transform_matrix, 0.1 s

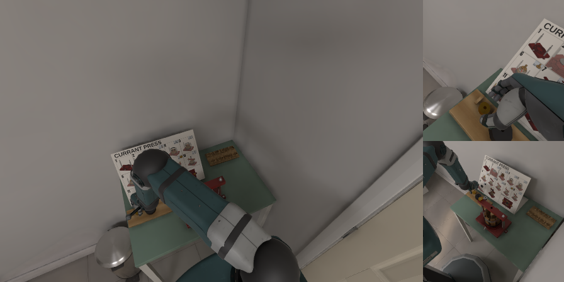R 567 307 59, -5 21 -98, 98 22 0, 42, tips 15 18 125, 24 75 126, 6 76 125. Base. Camera 14 142 1014, 64 -26 -72, -38 -93 0
matrix: -0.212 0.976 -0.049 0.567 0.953 0.218 0.211 0.307 0.217 -0.002 -0.976 0.059; gripper: 0.042; thumb: 0.015 0.018 0.125; index: 0.024 0.075 0.126; middle: 0.006 0.076 0.125
base: 0.000 0.000 0.000

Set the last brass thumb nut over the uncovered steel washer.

matrix: -0.215 0.975 -0.048 0.571 0.952 0.221 0.211 0.312 0.216 -0.001 -0.976 0.040; middle: 0.007 0.075 0.126
